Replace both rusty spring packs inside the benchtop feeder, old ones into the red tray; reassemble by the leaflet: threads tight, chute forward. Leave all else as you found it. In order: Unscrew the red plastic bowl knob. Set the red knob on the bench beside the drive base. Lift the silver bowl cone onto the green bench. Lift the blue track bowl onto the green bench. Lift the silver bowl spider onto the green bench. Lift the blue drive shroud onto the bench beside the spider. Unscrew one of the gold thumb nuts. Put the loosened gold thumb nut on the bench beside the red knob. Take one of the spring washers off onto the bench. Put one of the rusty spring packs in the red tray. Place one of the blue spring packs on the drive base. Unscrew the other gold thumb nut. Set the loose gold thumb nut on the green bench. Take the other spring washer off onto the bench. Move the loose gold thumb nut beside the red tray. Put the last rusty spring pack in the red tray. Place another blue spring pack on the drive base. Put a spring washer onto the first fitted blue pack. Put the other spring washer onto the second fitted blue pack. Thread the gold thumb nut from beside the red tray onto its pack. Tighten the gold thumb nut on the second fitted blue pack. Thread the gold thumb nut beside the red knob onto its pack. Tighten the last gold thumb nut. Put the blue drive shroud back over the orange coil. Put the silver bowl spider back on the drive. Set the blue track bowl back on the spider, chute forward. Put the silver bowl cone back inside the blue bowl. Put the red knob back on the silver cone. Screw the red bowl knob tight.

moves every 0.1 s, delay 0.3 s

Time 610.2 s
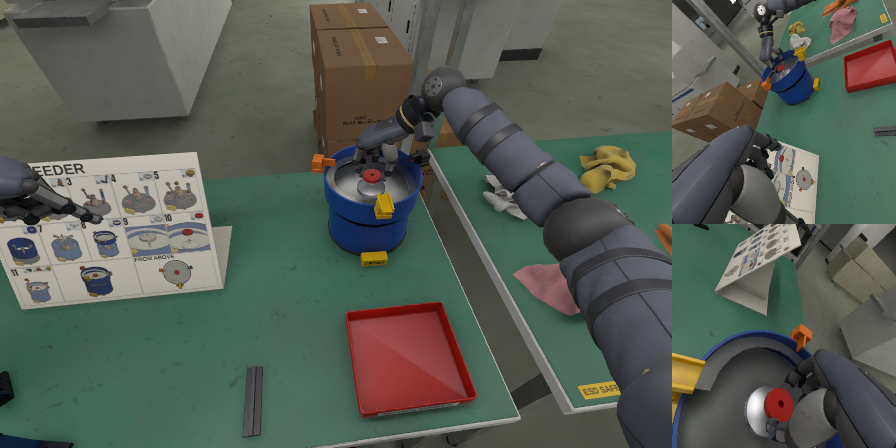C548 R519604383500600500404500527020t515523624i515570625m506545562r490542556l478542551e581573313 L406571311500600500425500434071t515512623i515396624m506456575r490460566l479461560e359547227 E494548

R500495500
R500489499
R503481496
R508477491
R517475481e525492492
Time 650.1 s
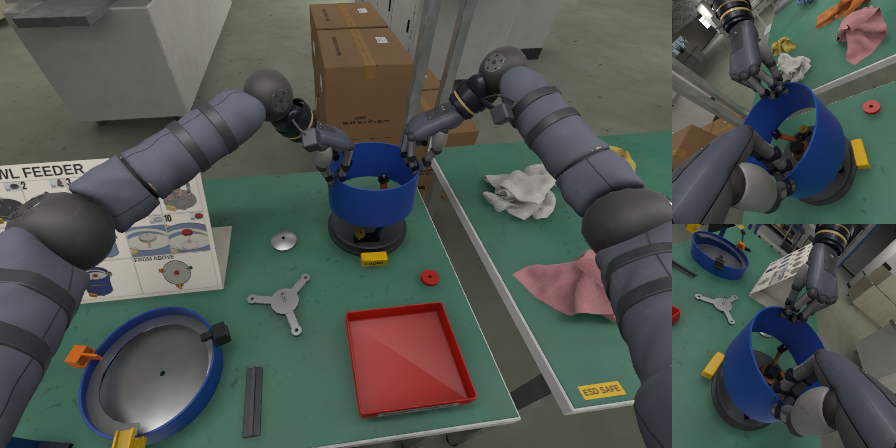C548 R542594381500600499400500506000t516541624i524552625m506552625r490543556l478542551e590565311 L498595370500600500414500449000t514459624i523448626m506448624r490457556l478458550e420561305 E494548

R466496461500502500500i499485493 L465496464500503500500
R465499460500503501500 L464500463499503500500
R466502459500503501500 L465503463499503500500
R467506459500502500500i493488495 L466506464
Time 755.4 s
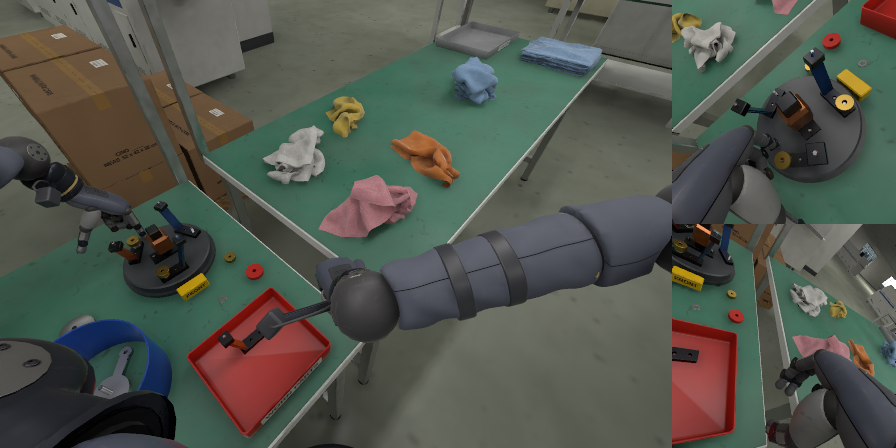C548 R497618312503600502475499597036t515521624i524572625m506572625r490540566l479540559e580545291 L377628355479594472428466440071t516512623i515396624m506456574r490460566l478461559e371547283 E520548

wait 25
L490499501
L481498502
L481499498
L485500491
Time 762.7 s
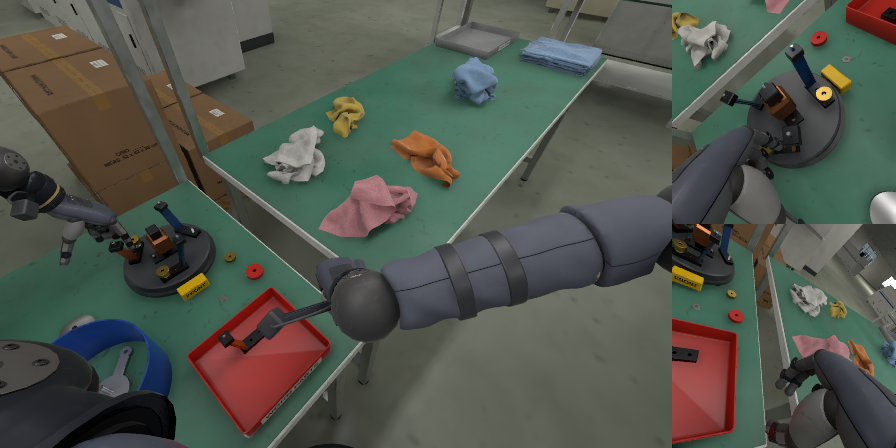C548 R497618312503600502475499597036t515521624i524572625m506572625r490540566l479540559e580545291 L374627348479594472428466440071t515512623i518396624m506456574r490460566l478461559e369542279 E520548

L492500513i498500500
L487500510i498502501
L482500504i499503501
L481498499t500499501i500505502
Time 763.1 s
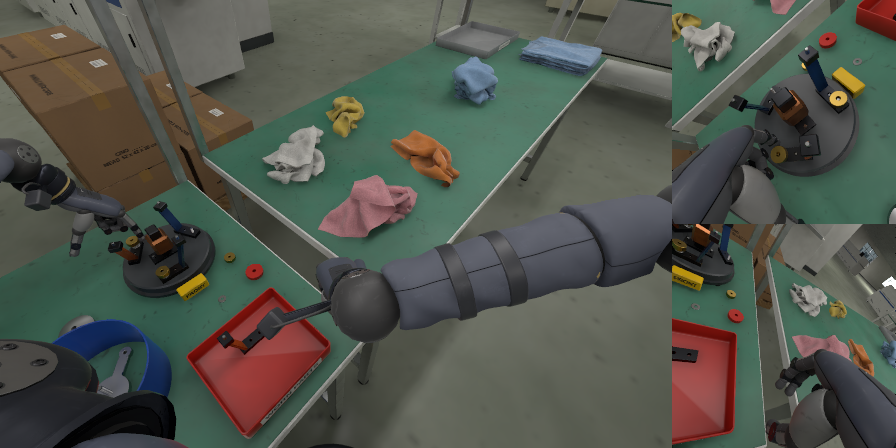C548 R498618312503600502475499597036t515521624i524572625m506572625r490540566l479540559e580545291 L374627354479594472428466440074t515512623i516391622m506456574r490460566l478461559e370547282 E520548

L488490498500500499500
L498483500500501498500t500491501i500510502
L507484503501503494500t500493501i500511501
L513491504501506490500t500489501i500512501
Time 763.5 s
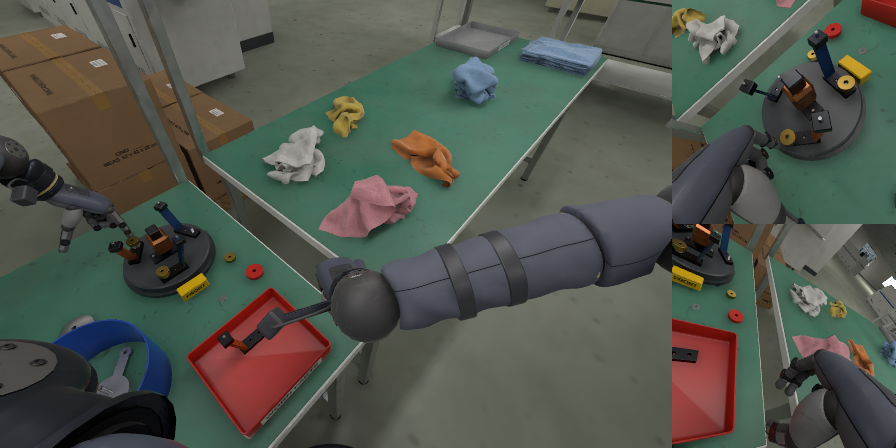C548 R498618312503600502475499597036t515521624i524572625m506572625r490540566l479540559e580545291 L367626355480594471427466440071t515512623i515395624m506456574r490460566l478461559e371548283 E520548

L517497506501508486500t500490501i500511500
L519500507500508484500i500512500
L519504507499508484500i500511500
L518507507499509485500t499498498i500511500
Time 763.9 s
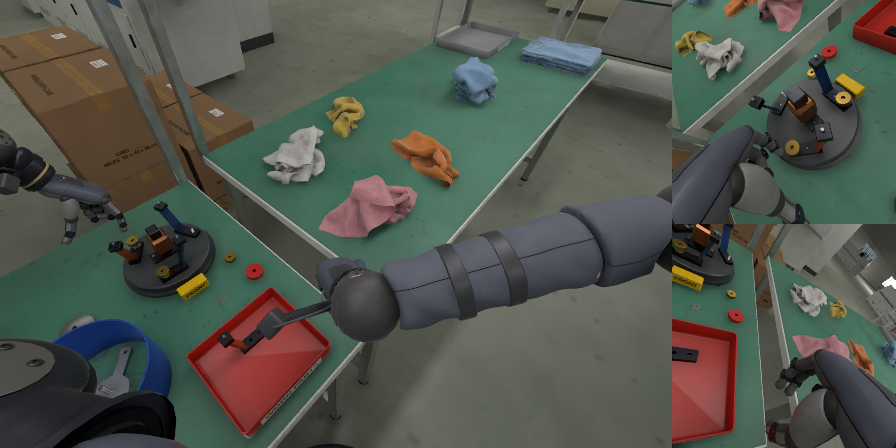C548 R498618312503600502475499597036t515521624i524572625m506572625r490540566l479540559e580545291 L372621357491596474419478446053t515500626i515410626m506456574r490460566l478461559e371550285 E520548

L515512506499507487500t500493499i500505500
R500500500 L512515504499505491500t500491500i500505500
L507511502499503495500t500490500i500504500
L502504500t500489500
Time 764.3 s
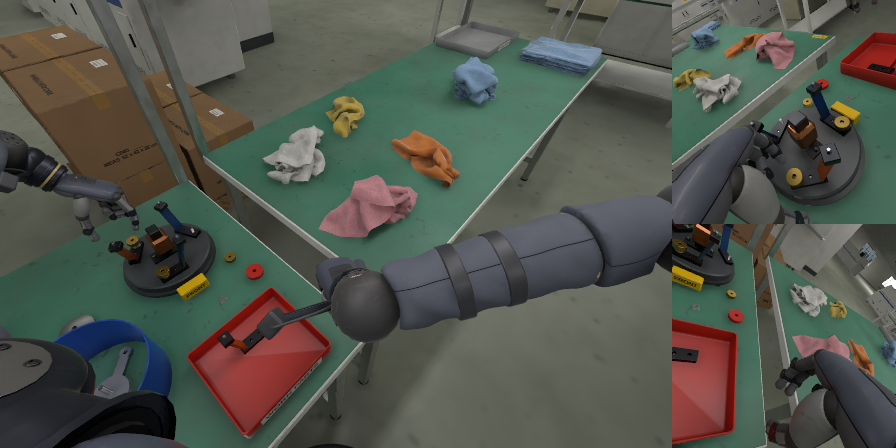C548 R498618312503600502475499597036t515521624i524572625m506572625r490540566l479540559e580545291 L380624360510596473410497456039t515494625i515423626m506456574r490460566l478461559e377559294 E520548

Lt500495499i500507499m500500499
Lt500499500i500501500m500500501
L500500500t500497499i500504499m500500501
L500506500t500487498i501511498m500500498r500500498l500499498
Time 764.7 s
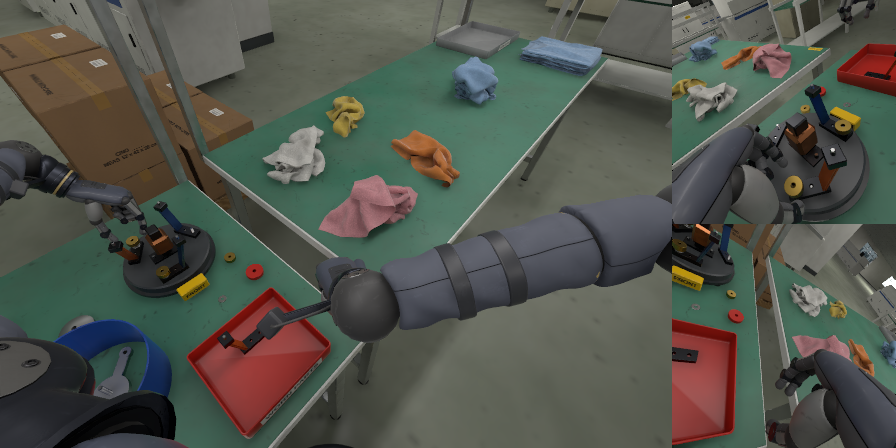C548 R497618312503600502475499597036t515521624i524572625m506572625r490540566l479540559e580545291 L382627360513595472409500458025t515482625i515427625m506456574r490460566l478461559e379562297 E520548

L500512500t500498500i500498500m500500499r500500501l501500500
L500512499m500500501r500500501
L500508499i499492501m500500502r500500501l500500501
Lm500500501
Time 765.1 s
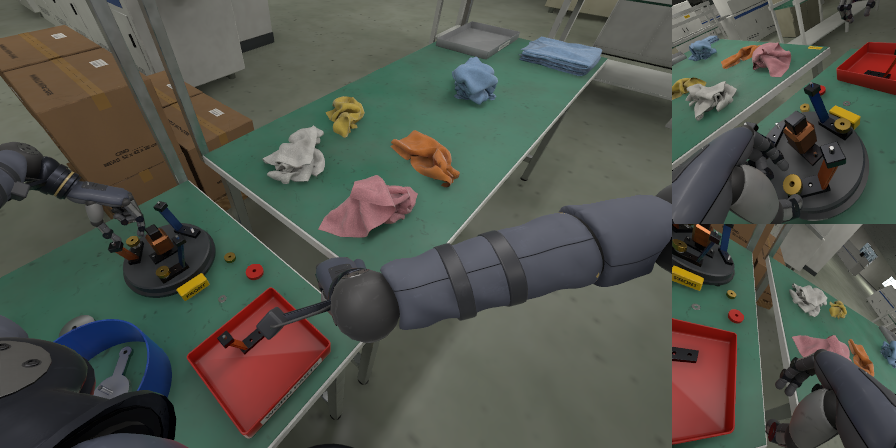C548 R497618312503600502475499597036t515521624i524572625m506572625r490540566l479540559e580545291 L382630360513595472409500458014t515474623i516435624m506457573r490460565l479461558e380564297 E520548

L500501500
Lt500495500i500503500
Lt500494500i500504500
Li500504500
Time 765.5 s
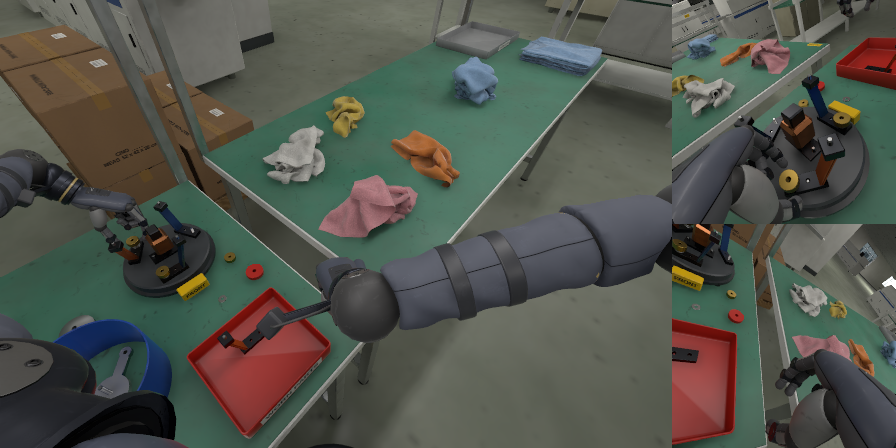C548 R497618312503600502475499597036t515521624i524572625m506572625r490540566l479540559e580545291 L382632360513595472409500458023t515480624i515427625m506457575r490460566l478461559e380565298 E520548

Lt500496500i500504500
Lt500496500i500504500
Lt500496500i500504500
Lt500496500i500504500
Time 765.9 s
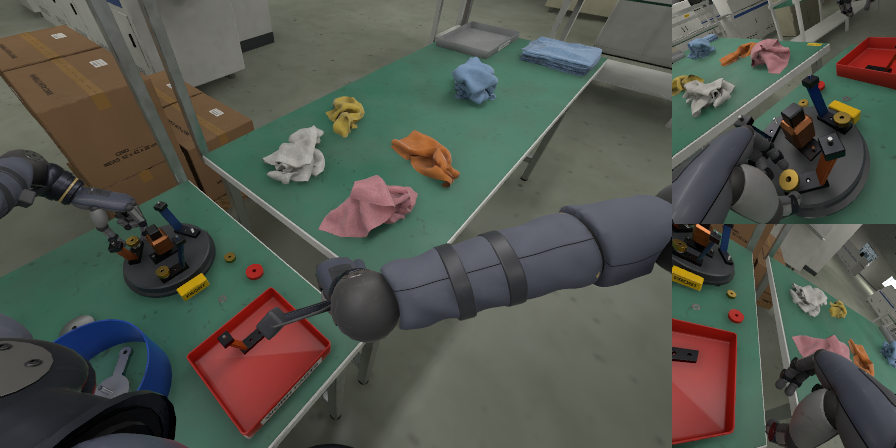C548 R497618312503600502475499597036t515521624i524572625m506572625r490540566l479540559e580545291 L382632360513595472409500458015t515474624i515431625m506457574r490460566l478461559e381565298 E520548

Lt500501500i500505500
Lt500496499i500504499
Lt501487496i502512496m500500497r500500498l501500498
Lt502477493i503519493r500500497
Lt502477492i503520493m500500497l501500497
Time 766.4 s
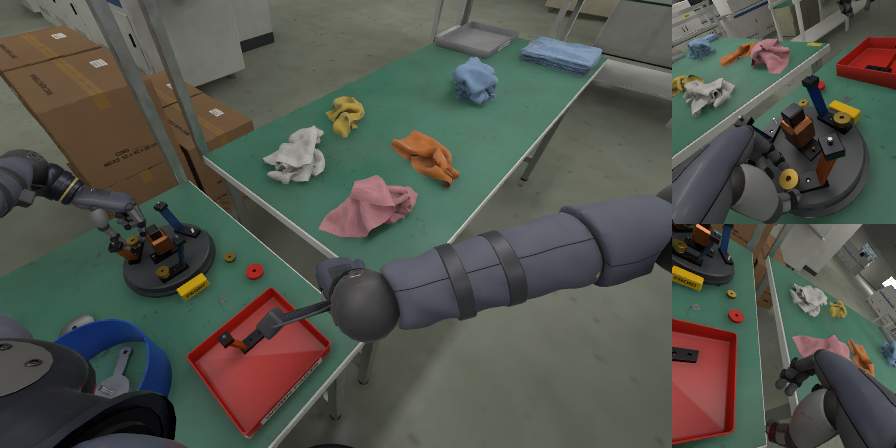C548 R497618312503600502475499597036t515521624i524572625m506572625r490540566l479540559e580545291 L382632360513595472409500458012t515472625i515435626m506457574r490460566l478461559e381565298 E520548

Lt502477492i503520493m500500497r500500497
Lm500500497r500500497l501500498
Lm500500497r500500497l500500498
Li503521492m500500497r500500497l500500498
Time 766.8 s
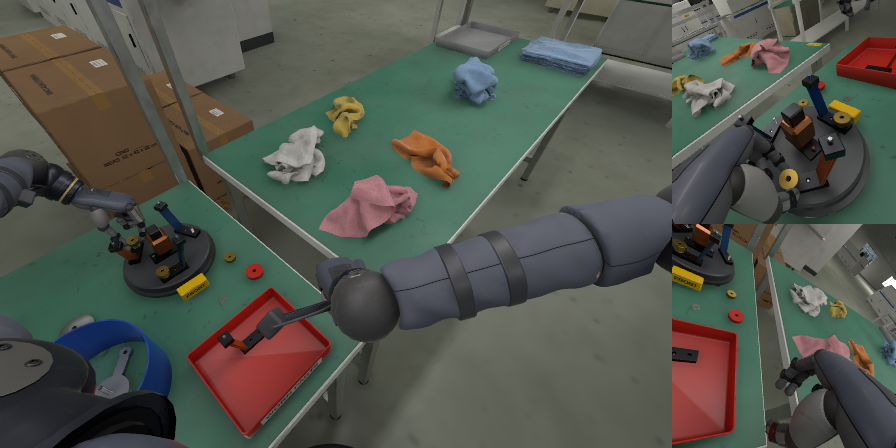C548 R497618312503600502475499597036t515521624i524572625m506572625r490540566l479540559e580545291 L382632360513595472409500458009t515470624i516436625m506456571r490460563l479461557e381565298 E520548

hold
L500499500500499501500m500500497r500499497l500499498
L500499500500492501500
L500499499500485500500t503478492m500500497l500499498
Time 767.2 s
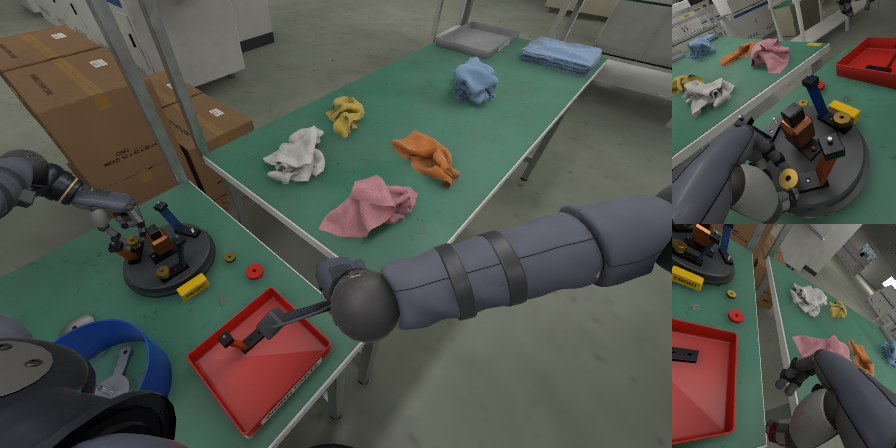C548 R497618312503600502475499597036t515521624i524572625m506572625r490540566l479540559e580545291 L382632360513595472409500458009t515469624i516436625m506456567r490460560l479461554e381565298 E520548

L500499499501481499500m500499498r499499498
L499499499501480500500
L499499499500481500500t504478493m500499499l500499499
L500499499500481500500
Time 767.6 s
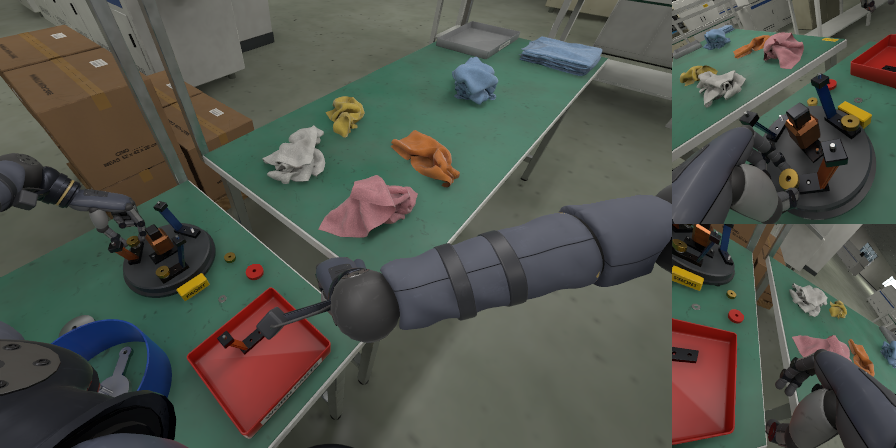C548 R497618312503600502475499597036t515521624i524572625m506572625r490540566l479540559e580545291 L382632360518595475418500442009t515470624i516436625m507456564r490459557l479459552e376560291 E520548

L500500499500481500500r500498499
L500499499500482500500
L500498499501489500500
L500497500501496500500
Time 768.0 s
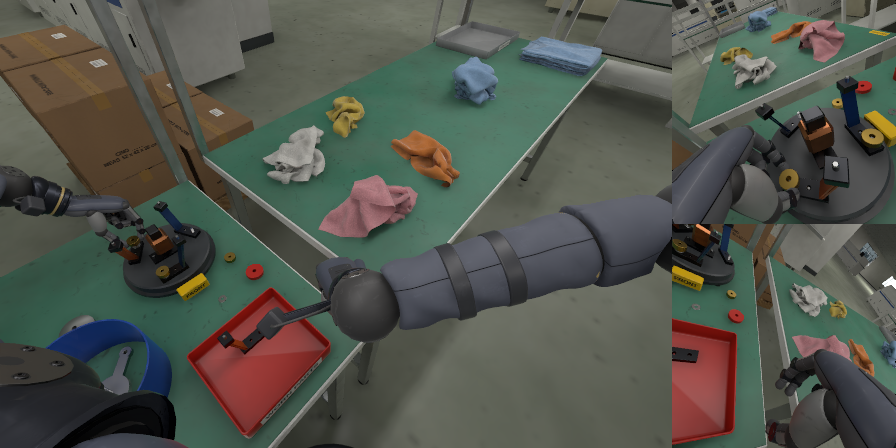C548 R497618312503600502475499597036t515521624i524572625m506572625r490540566l479540559e580545291 L382632360524595481438499421010t515470624i516436625m506455563r490458556l478458551e371551285 E520548

L501497500
L500496500
L500497500
hold
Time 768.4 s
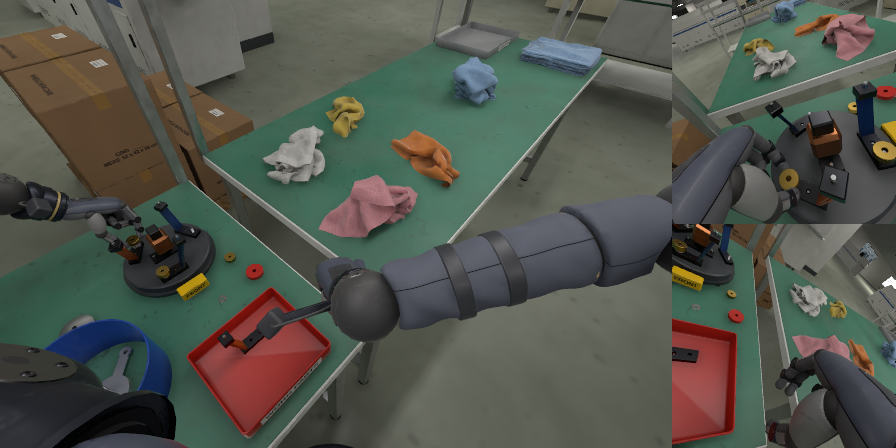C548 R497618312503600502475499597036t515521624i524572625m506572625r490540566l479540559e580545291 L382631360526595484447500415010t515470624i516436625m506455563r490457556l478458551e371547283 E520548

hold
hold
hold
hold
hold
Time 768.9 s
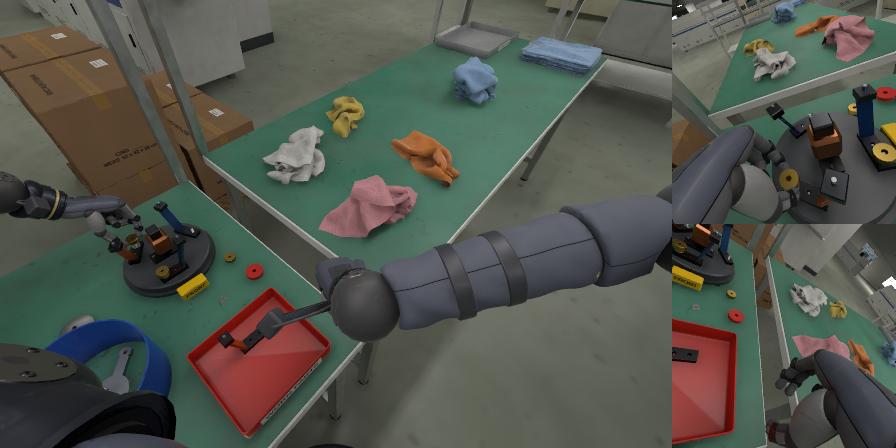C548 R497618312503600502475499597036t515521624i524572625m506572625r490540566l479540559e580545291 L382631360526595484446500416010t516470624i516436625m506455563r490457556l478458551e370547283 E520548

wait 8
Lt504478492i502520493
hold
hold
hold
hold
hold
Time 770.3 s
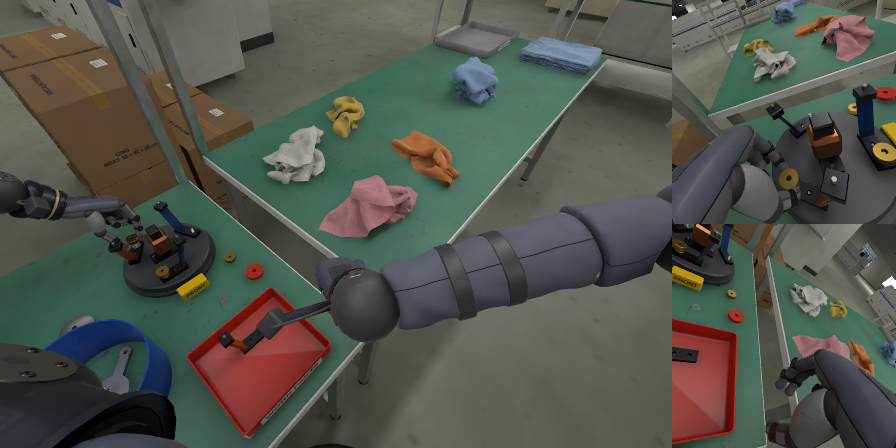C548 R497618312503600502475499597036t515521624i524572625m506572625r490540566l479540559e580545291 L382631360526595484446500416009t518469624i515436625m507455563r490457556l478458551e370547283 E520548

Lt500479492
hold
hold
hold
hold
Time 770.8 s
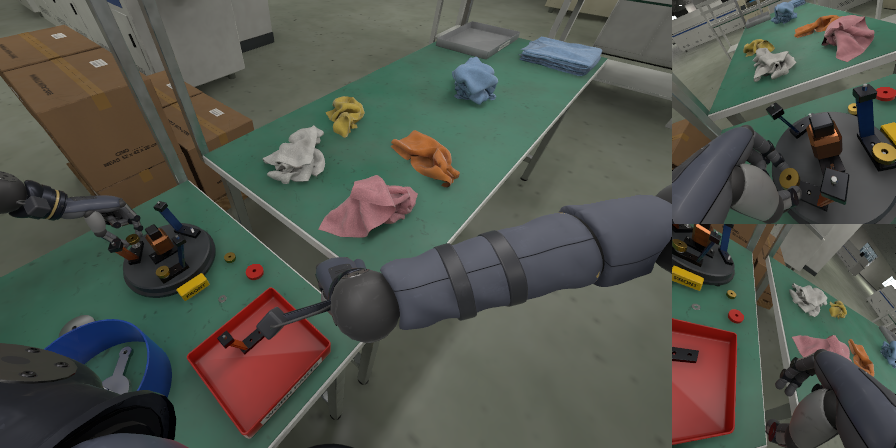C548 R497618312503600502475499597036t515521624i524572625m506572625r490540566l479540559e580545291 L382631360526595484446500416009t518469624i515435625m507455563r490457556l478458551e370547283 E520548

hold
L501494500
L500489499
L495486495
L488486489e495494489
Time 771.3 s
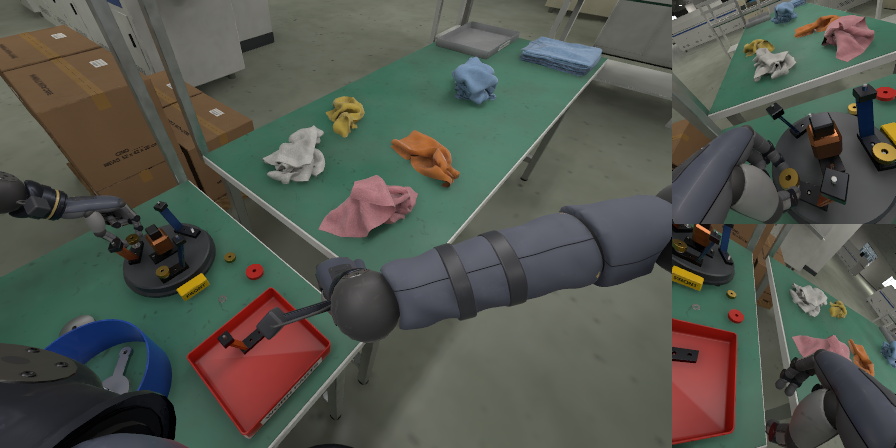C548 R497618312503600502475499597036t515521624i524572625m506572625r490540566l479540559e580545291 L382631360526595484446500416009t517469624i515435625m507455563r490457556l478458551e370546282 E520548

L477493479
L468502470500500499500t500479493i504522492e493502480
L462512464
Re500500501 L462519464e492559459
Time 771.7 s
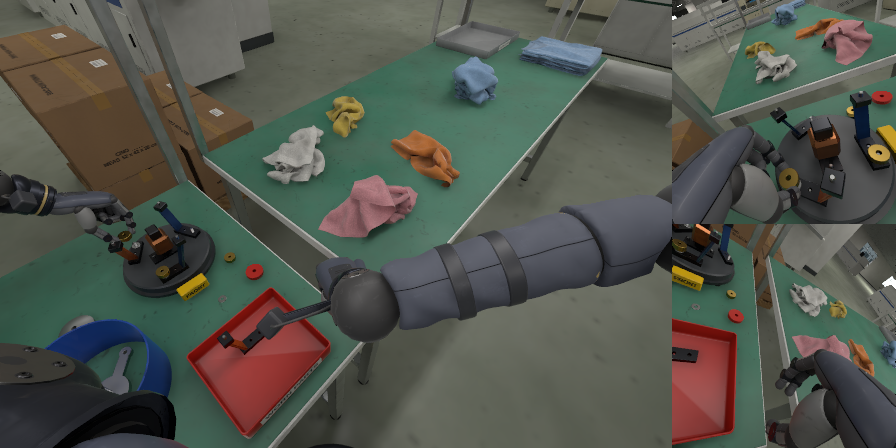C548 R497618312503600502475499597036t515521624i524572625m506572625r490540566l479540559e580545291 L379625357526595484446500416009t517469624i515435625m507455563r490457556l478458551e369542278 E520548

L467526469499500500500e496574459
L473538471e499578469
L480553472e506591475
L491563479e513603485
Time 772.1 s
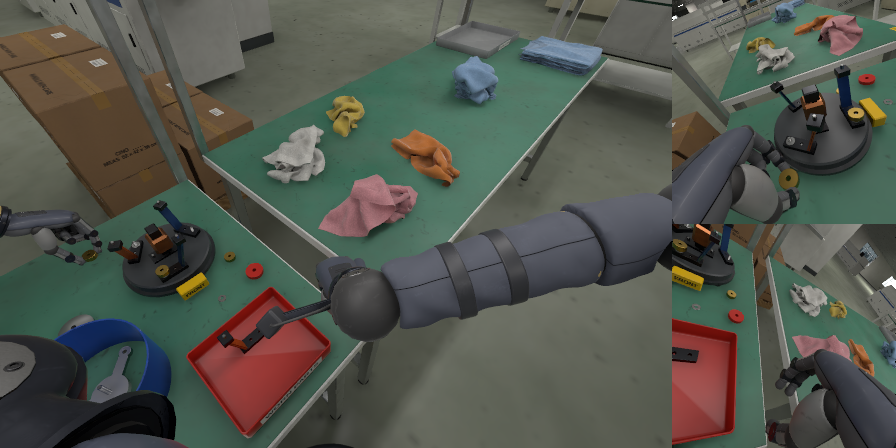C548 R498617312503600502475499597036t515521624i524572625m506572625r490540566l479540559e580545291 L365626345525596485447501416009t515469624i516436625m507455563r490457556l478458551e367545270 E520548

L502566488e521606494
L513566496e525599505
L521560503t502486496i502514496e526586513
L524554506t500497499i500503499
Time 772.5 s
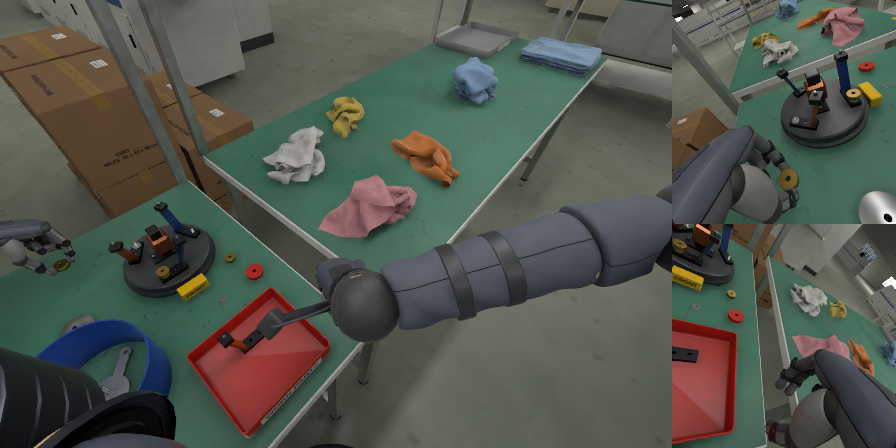C548 R497618312503600502475499597036t515521624i524572625m506572625r490540566l479540559e580545291 L353630338522596486449500414009t515469624i516436625m507455563r490457556l478458551e366559262 E520548

R495500503 L495503503500500500500t500501500i500499500
Lt500502500i500498500
L495503501t500503500i500497500
R497499500 Lt500506500i500495500m500500501r500501501l500500501
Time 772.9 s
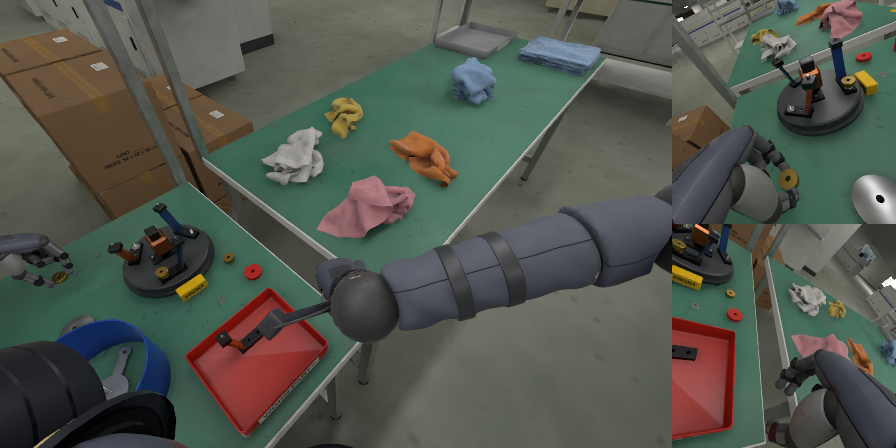C548 R497618312503600503475498597036t515521624i524572625m506572625r490540566l479540559e578546292 L351633337522597487448500414011t514470624i516435625m507455563r490457556l478458551e365566262 E520548

Lt501508500i500493500m500501505r500502504l500501504
L499499502i500496500m500502507r500501503l500501503
L501497503m500501508r500502506l501502505
L502495504t500501500m500500506r500501504l500500503
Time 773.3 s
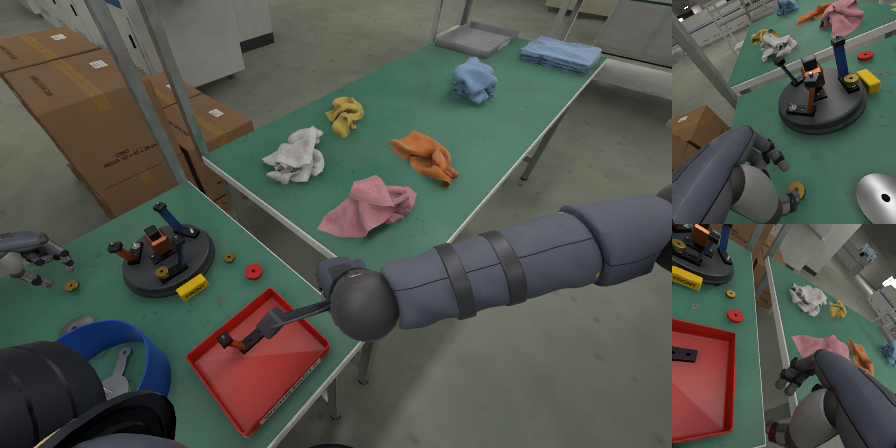C548 R497618312503600502475498597036t515521624i524572625m506572625r490540566l479540559e579545291 L352633337522597487448500414018t514475624i516430625m507455564r490457556l478458551e366565262 E520548

L503495503i499500500r500500504l500500503
Lm500500502r500500503l500500502
hold
L501500501r500500502
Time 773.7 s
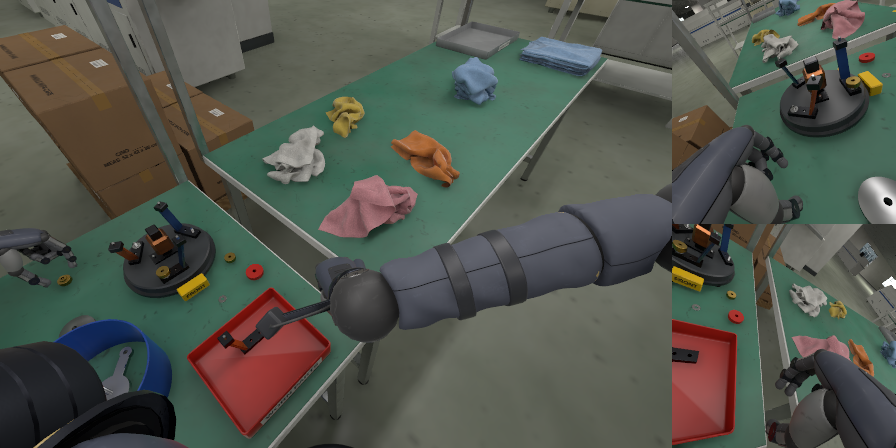C548 R497618312503600502475499597036t515521624i524572625m506572625r490540566l479540559e580545291 L353632338522597487448500414023t515480624i516427625m507457573r490459562l478460557e367565262 E520548

R500501500 Lr500500502l501500501
L499500499i500499500
Lt500507501i500491501
Lt500518502i500480501
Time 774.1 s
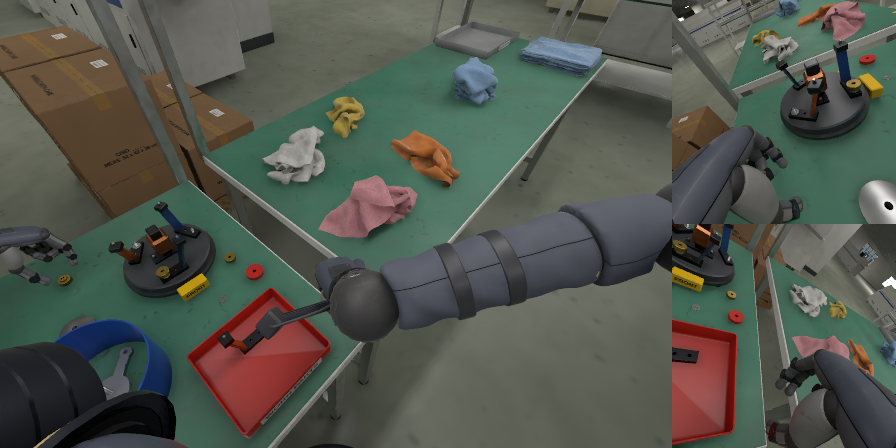C548 R497618312503600502475499597036t515521624i524572625m506572625r490540566l479540559e580545291 L353631339522597487448500414023t515480624i515427625m507457574r490459565l478460558e367565262 E520548

Lt500527500i500473499
Lt500525498i500477497l500501500
Lt500516497
hold
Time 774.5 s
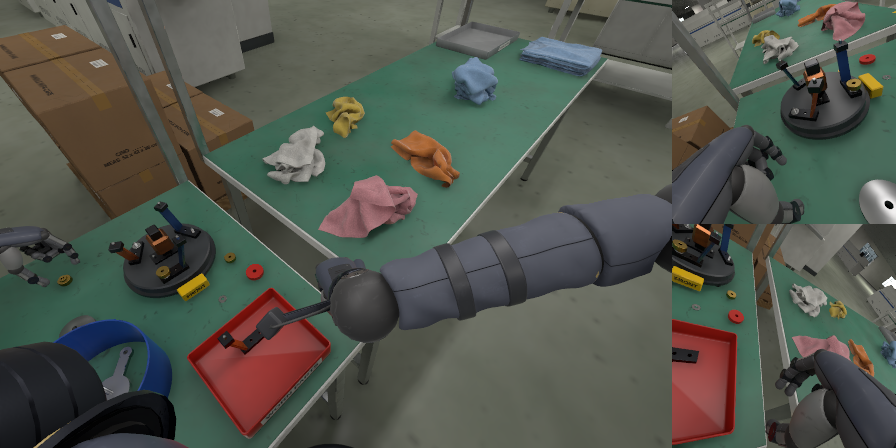C548 R497618312503600502475499597036t515521624i524572625m506572625r490540566l479540559e580545291 L353631338522597487448501414042t515491626i515413627m507457574r490459566l479460559e367565262 E520548

hold
hold
hold
hold
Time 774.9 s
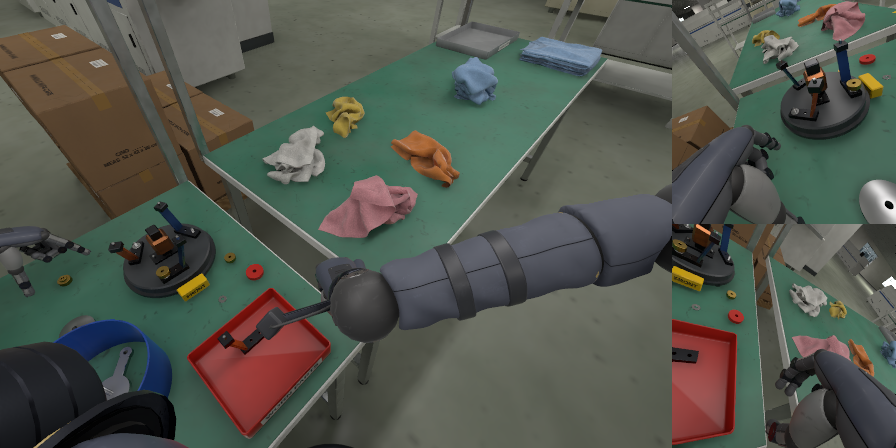C548 R497618312503600502475499597036t515521624i524572625m506572625r490540566l479540559e580545291 L353631338522597487448501414072t515512623i515395624m507457574r490459566l479461559e367565262 E520548

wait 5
L501494500
L501488500t500498501i500501501
L502482501
L505480503501502501500t500496501i500509502
L516486511502506504500t500489501i500512501
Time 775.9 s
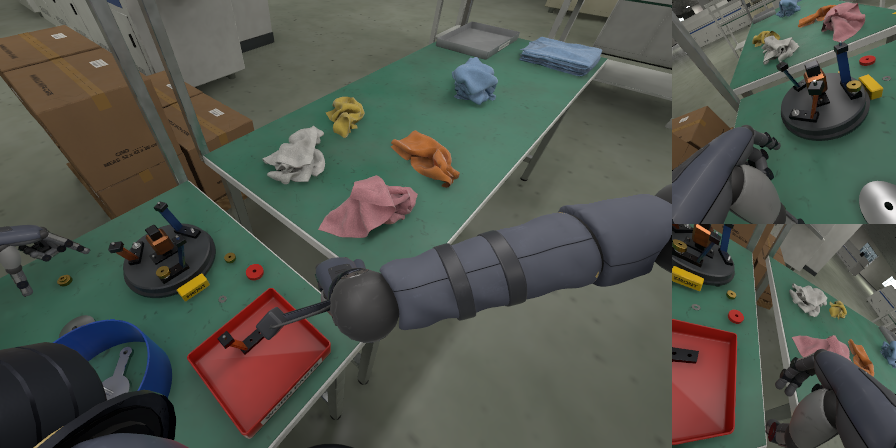C548 R497618312503600502475499597036t515521624i524572625m506572625r490540566l479540559e580545291 L353629338522597487448501414072t515512623i515395624m507457574r490459566l479461559e367564261 E520548

L528496519503510506500t500495502i500503501
L537503525505513507500t501490503i501505501m500500499r500500498l500500499
L541507528506514508500t500497500i500501499m500500501r500501500l500500501
L542511529507515508500t500494499i500507496
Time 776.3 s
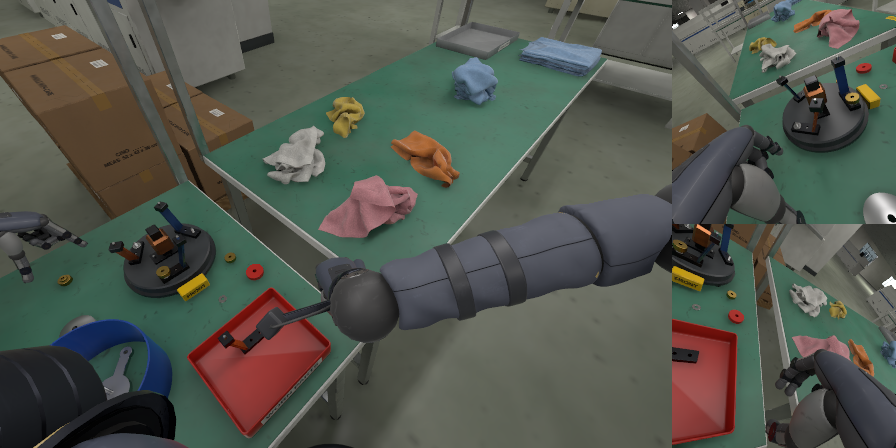C548 R497618312503600502475499597036t515521624i524572625m506572625r490540566l479540559e580545291 L360624343516598488442500419058t515504624i515406626m507457574r490459566l479461559e366562261 E520548

L541513527508514507500i500505494r500500501e502486526
L532517522507511505500t500496496i500509486e503483526
L522519514504508503500t500493491i501511484e505485523
L511513507502504502500t500488483i501510488
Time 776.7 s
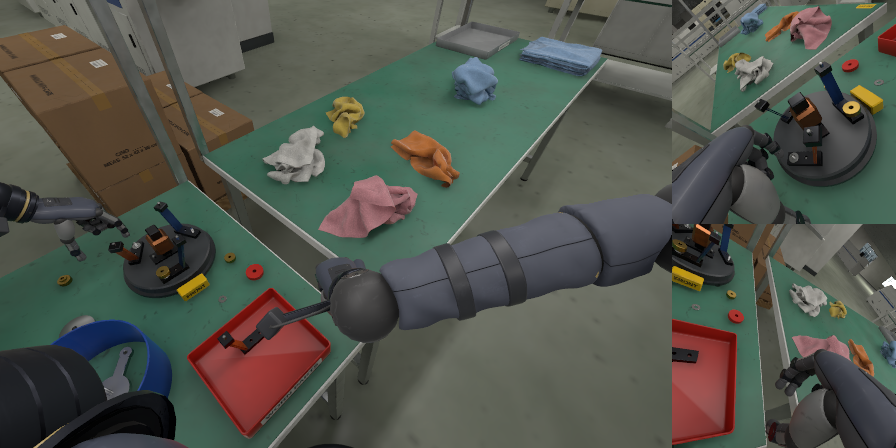C548 R497618312503600502475499597036t515521624i524572625m506572625r490540566l479540559e580545291 L377628356503600496426500433048t515497625i515412623m507457575r490460566l478461560e367558270 E520548

Lt501490485i502510494
R500500499 Lt501489490i501510499
Lt501490497i501505500
Lt501489499i500505500
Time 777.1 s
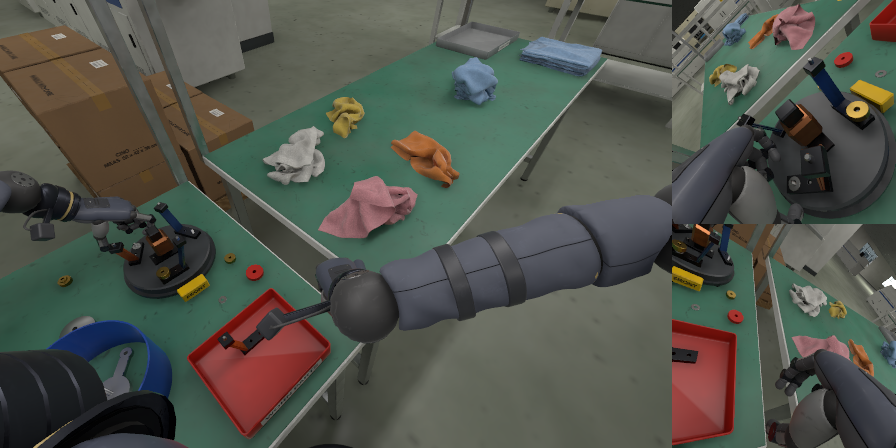C548 R497619312503600502475499597036t515521624i524572625m506572625r490540566l479540559e580546291 L383634359499600499421499439030t516485610i516425608m507457575r490460566l478461560e368554276 E520548

Lt500497500i500501500
Lt500500499i501505498m500500498r500500498l501500498
L500500500t500500499i500502500m499500500r500500499l501500500
Lt500497500
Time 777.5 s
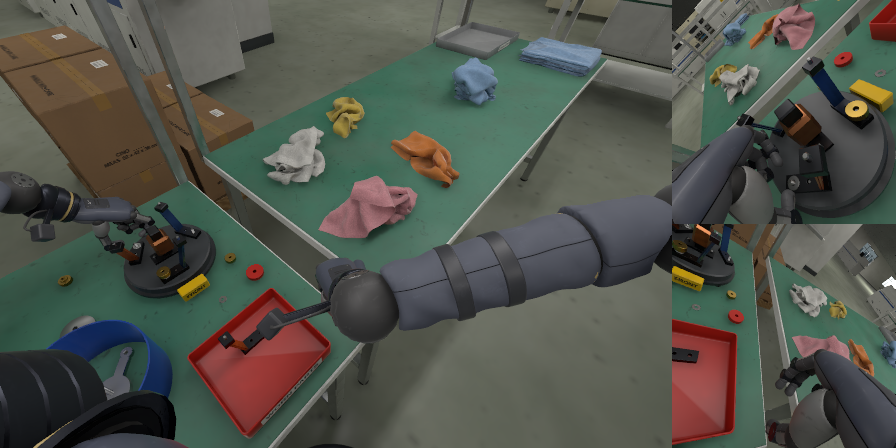C548 R497618312503600502475499597036t515521624i524572625m506572625r490540566l479540559e580546291 L383634360499600500421499439015t517474607i517432608m507457575r490460566l478461560e368554276 E520548

Lt501496500i500500501m500500501r500500501
Lt500498499i500503499m500499500l500500499
L501504500t500498500i500501500l500499500
L501509500501500499500t500497499i501505499m500500499r500500499l500500499
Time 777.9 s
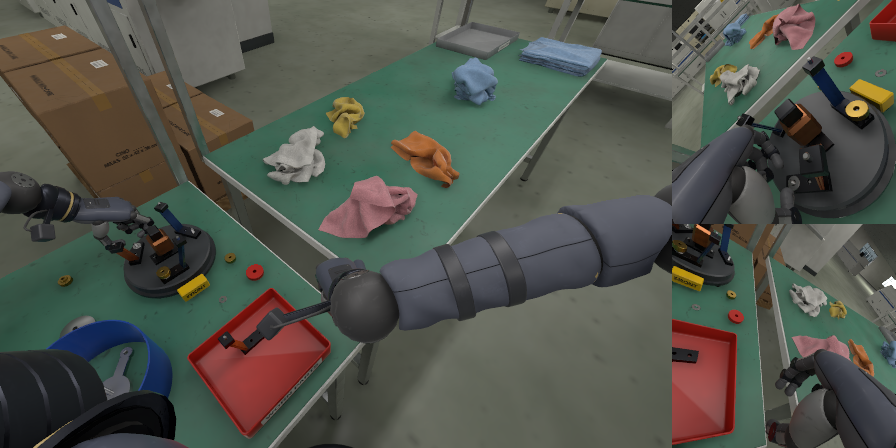C548 R497618312503600502475499597036t515521624i524572625m506572625r490540566l479540559e580546291 L383634360500600500421499439013t517473606i517434608m506457574r490460566l479461560e368554276 E520548

L500512500t500500501i500500501m500500501r499500500l500500501
L500511500i500499500m500500501r499500500
L500507500t500501501r500500501
L500503500
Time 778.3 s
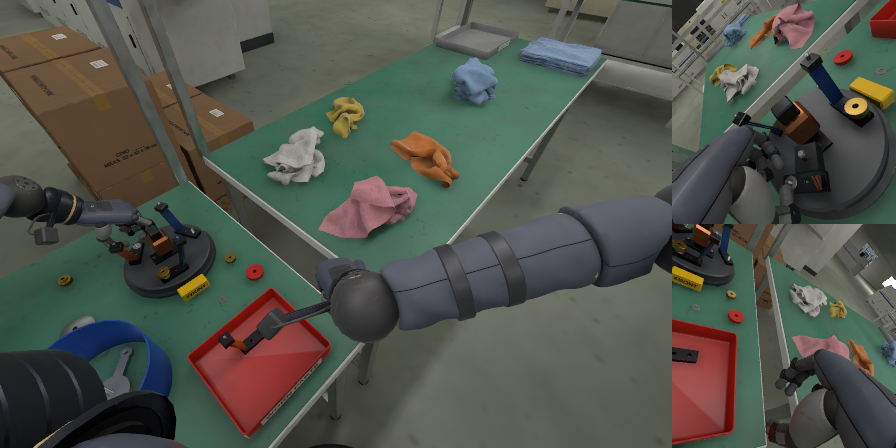C548 R497618312503600502475499597036t515521624i524572625m506572625r490540566l479540559e580546291 L383637360500600500421501439009t517470606i518437607m506457574r490460566l479461559e369553278 E520548

hold
hold
hold
hold
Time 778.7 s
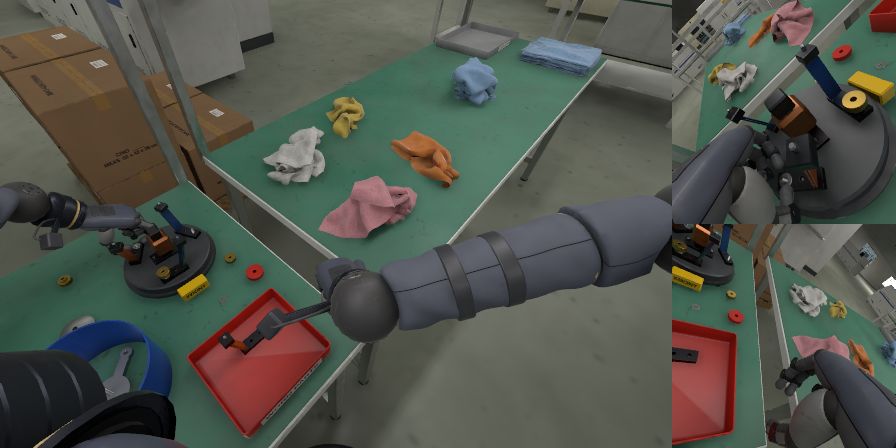C548 R497618312503600502475499597036t515521624i524572625m506572625r490540566l479540559e580546291 L383639360500600500421501439011t517471607i518435607m506456575r490460567l479461560e369553279 E520548

L500500500t501499499
Lt500495499i500505500
Lt500495500
hold
Lt500502500i500505500
Li500505500
Lt500502499i500501500
Lt500498499i500501499m500500499r500500499l500500499
